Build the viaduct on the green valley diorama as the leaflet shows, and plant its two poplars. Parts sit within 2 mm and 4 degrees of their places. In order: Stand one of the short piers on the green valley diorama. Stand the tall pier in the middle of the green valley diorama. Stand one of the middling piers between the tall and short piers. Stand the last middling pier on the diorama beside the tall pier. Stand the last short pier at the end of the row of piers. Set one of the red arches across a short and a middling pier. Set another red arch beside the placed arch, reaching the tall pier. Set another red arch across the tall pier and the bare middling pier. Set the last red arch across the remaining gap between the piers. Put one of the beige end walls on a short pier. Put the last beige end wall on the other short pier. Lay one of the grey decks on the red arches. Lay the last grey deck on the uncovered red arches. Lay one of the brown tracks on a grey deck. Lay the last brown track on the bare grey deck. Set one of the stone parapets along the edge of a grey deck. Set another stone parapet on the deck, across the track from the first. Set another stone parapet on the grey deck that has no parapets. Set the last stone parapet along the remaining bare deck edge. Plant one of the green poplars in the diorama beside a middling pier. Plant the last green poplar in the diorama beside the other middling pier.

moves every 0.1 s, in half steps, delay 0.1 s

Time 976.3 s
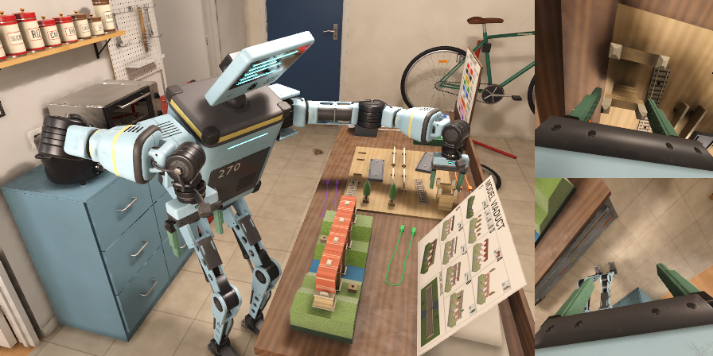C529 R454648437500600501426500433110e381584458 L652687550499600500405499531075e594631600

hold
hold
L500500500500500500460
L500500500500500500460
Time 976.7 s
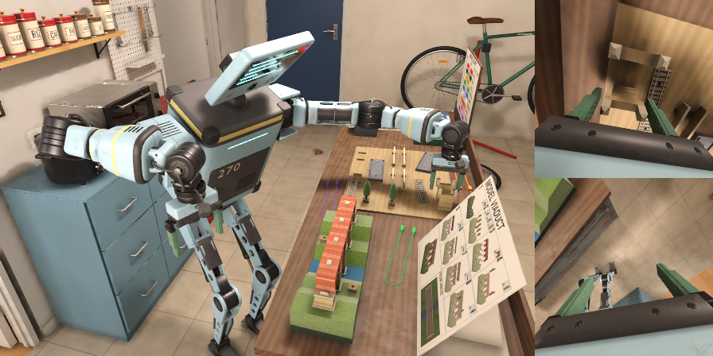C529 R454648437499600501426500433110e381584458 L652687550499600500405499531067e594631600

L500500500500500500460
L500500500500500500490
L500500500500500500490
L500500500500500500490
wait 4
L500486500
L500468500
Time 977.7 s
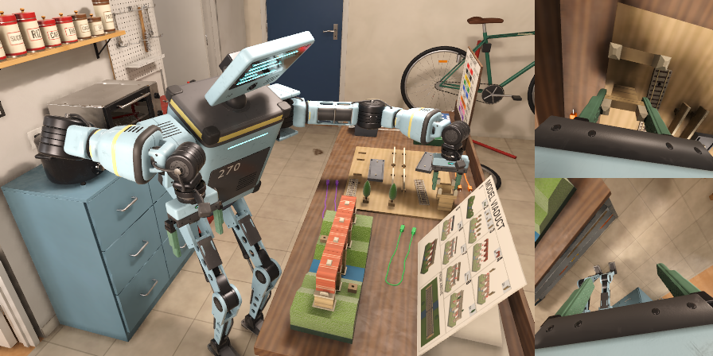C529 R454648437499600501426500433110e381584458 L652687550499600500405499531059e594630600

L500440500
L498418498
L488402494
L472402486e500454502
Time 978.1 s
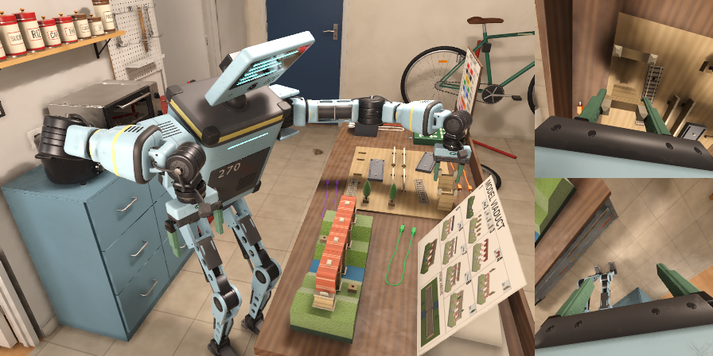C529 R454648437499600501426500433110e381584458 L652673550499600500405500531059e594624600

L446422474e498464518
L420448463
L406474457
L400490453
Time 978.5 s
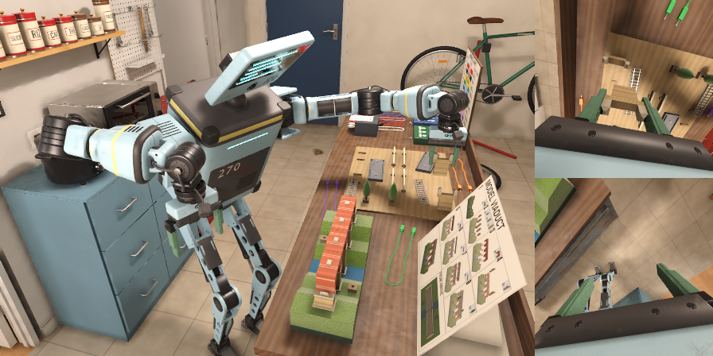C529 R454648437499600501426500433110e381584458 L638658543500600500405500531059e593619605

L398498451500502502500
L396500451e500496496
L396502451
L396502449
